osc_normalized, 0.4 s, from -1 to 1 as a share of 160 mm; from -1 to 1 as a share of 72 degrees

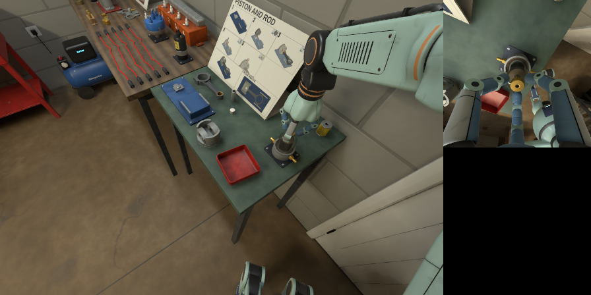R 459 158 115, 0 0 -100, -69 -72 0, 32, tips 0 -24 147, 21 12 146, -21 12 146. Base. Camera 44 233 580, 52 18 -83, 33 -94 0

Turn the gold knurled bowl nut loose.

[0.000, 0.000, 0.000, 0.000, 0.000, 0.000, 0.73, 0.000, 0.031, 0.000, -0.016, -0.017, 0.002, 0.041, -0.023, 0.001, 0.000, 0.000, 0.000]
